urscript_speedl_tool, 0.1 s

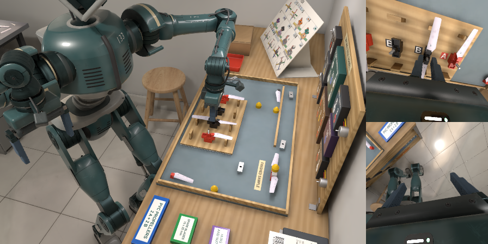R -342 530 554, 0 100 0, -66 0 -75, 110. L 90 746 910, -1 100 0, -30 -1 -96, 20. Base. Camera 1589, -2 65 76, 100 3 0

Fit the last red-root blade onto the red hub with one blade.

speedl(in_tool([0.000, 0.000, 0.000, 0.00, 0.00, 0.00]), a=5) # right
rq_move(0) # right
speedl(in_tool([-0.038, 0.138, -0.099, -0.02, -0.08, -0.01]), a=5) # left
rq_move(209) # left
set_base([0.000, 0.000, 0.00])
